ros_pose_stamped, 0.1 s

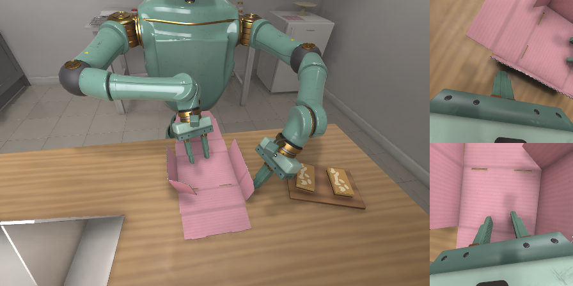R 543 -29 17, 43 13 -89, 30 -95 0, 40. L 678 113 28, 10 -45 -89, -96 -26 2, 0. Base. Camera 996 -90 491, -72 17 -67, 19 98 5
right_pose: {position: {x: 0.5429, y: -0.0288, z: 0.0168}, orientation: {x: -0.962, y: -0.147, z: -0.227, w: 0.033}}
right_gripper: {position: 0.0401}
left_pose: {position: {x: 0.6778, y: 0.1134, z: 0.0281}, orientation: {x: 0.773, y: -0.588, z: 0.182, w: 0.150}}
left_gripper: {position: 0.0000}
base: {forward: 0.0000, left: 0.0000, turn_left: 0.000}

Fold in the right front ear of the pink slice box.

right_pose: {position: {x: 0.5417, y: -0.0286, z: 0.0114}, orientation: {x: -0.963, y: -0.151, z: -0.222, w: 0.033}}
right_gripper: {position: 0.0407}
left_pose: {position: {x: 0.6945, y: 0.0954, z: 0.0218}, orientation: {x: 0.768, y: -0.598, z: 0.179, w: 0.143}}
left_gripper: {position: 0.0002}
base: {forward: 0.0000, left: 0.0001, turn_left: 0.000}
